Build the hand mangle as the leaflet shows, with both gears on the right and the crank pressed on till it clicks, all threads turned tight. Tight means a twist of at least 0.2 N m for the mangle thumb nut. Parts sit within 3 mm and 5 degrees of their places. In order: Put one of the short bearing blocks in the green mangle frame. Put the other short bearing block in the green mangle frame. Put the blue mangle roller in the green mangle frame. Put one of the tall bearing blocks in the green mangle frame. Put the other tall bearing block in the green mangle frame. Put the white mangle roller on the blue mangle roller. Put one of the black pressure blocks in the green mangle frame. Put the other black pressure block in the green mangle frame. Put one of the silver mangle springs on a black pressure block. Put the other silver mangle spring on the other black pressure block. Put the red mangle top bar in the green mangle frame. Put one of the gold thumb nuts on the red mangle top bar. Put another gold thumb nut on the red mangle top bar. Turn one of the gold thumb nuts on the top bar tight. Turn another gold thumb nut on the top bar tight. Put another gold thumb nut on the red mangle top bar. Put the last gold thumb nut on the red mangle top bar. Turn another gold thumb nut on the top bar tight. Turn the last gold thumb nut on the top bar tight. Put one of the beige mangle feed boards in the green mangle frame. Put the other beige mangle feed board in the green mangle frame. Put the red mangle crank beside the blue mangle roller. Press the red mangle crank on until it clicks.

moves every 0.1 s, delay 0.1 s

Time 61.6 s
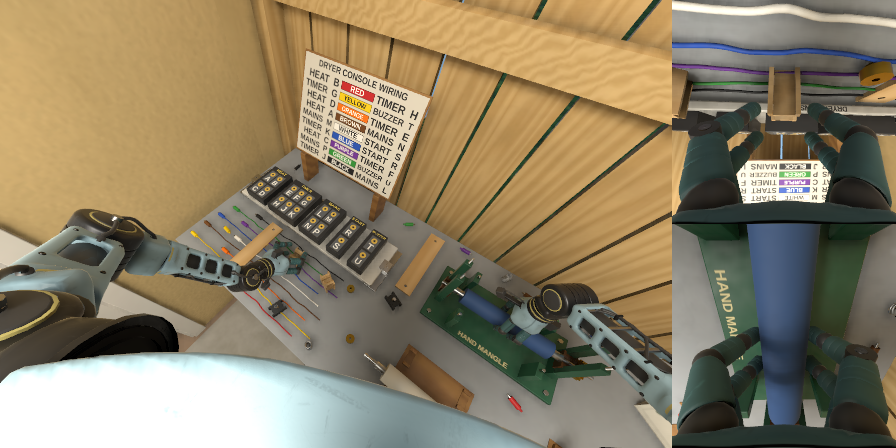C557 R620683290500600500561500579042t518471631i519530631m481530631r481471631e617587225 L466687343544564563417501556044t518530631i519470631m481470631r481530631e408585295

Lt500495500i500505500m500505500r500495500
Lt500495500i500505500m500505500r500495500
Li500505500m500505500r500495500
Lt500495500i500505500m500505500r500495500
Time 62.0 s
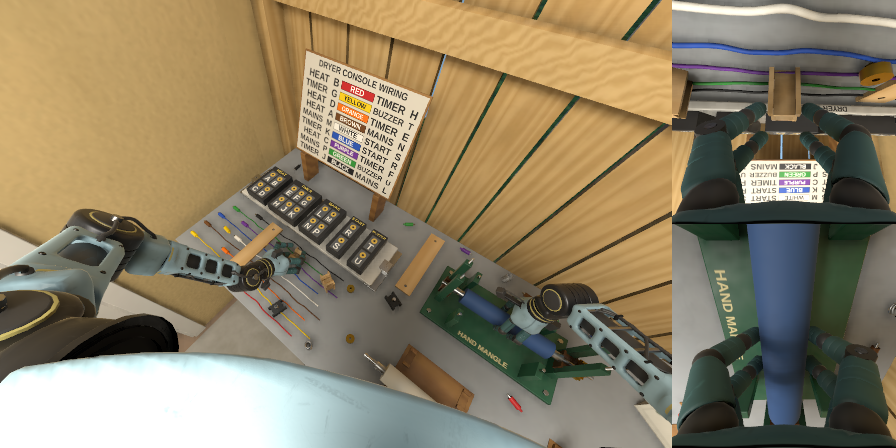C557 R620683290500600500561500579042t518471631i519530631m481530631r481471631e617587225 L466687343544564563417501556032t518524631i519476631m481475631r481525631e408585295

Lt500495500i500505500m500505500r500495500
Lt500501500i500500499m500505500r500495500
Lm500505500r500495500
Lt500501500i500500499m500505500r500495500
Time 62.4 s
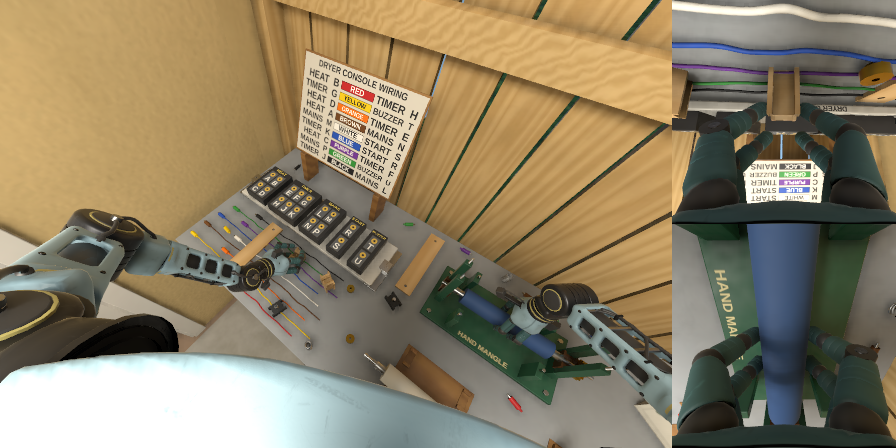C557 R620683290500600500561500579042t518471631i519530631m481530631r481471631e617587225 L466687343544564563417501556030t518523631i519476631m481481631r481519631e408585295

Lm500505500r500495500
Lm500505500r500495500
Lm500505500r500495500
Lm500505500r500495500
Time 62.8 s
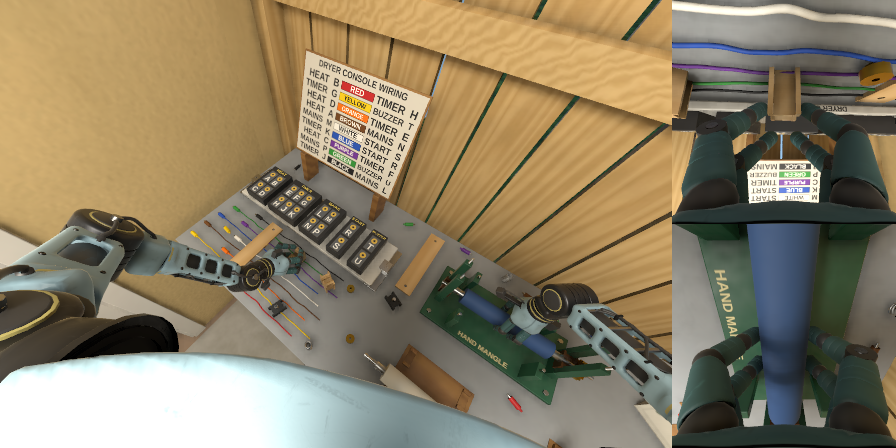C557 R620683290500600500561500579042t518471631i519530631m481530631r481471631e617587225 L466687343544564563417501556031t518523631i519476631m481486631r481514631e408585295

Lm500505500r500495500
Lm500505500r500495500
Lm500505500r500495500
Lm500505500r500495500
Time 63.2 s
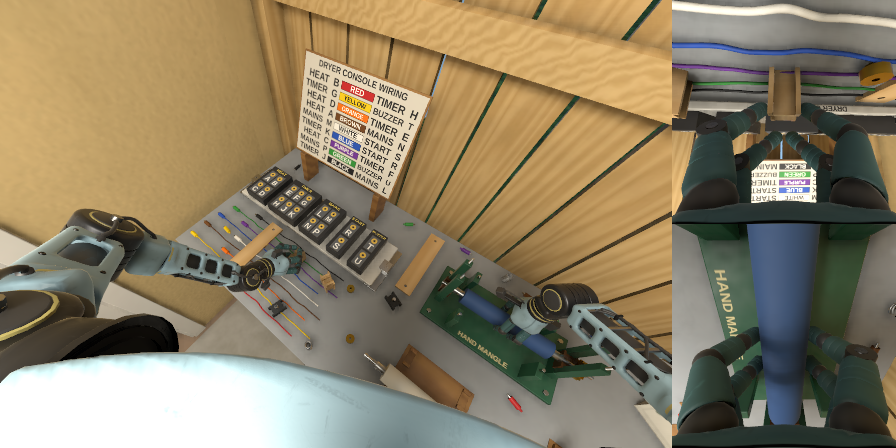C557 R620683290500600500561500579042t518471631i519530631m481530631r481471631e617587225 L466687343544564563417501556031t518523631i519476631m481492631r481508631e408585295

Lt500495499i500505499m500505498r500496498
Lt500491497i500511497m500510494r500490494
Lt500488496i500517495m500515491r500485491
Lt500490497r500486492
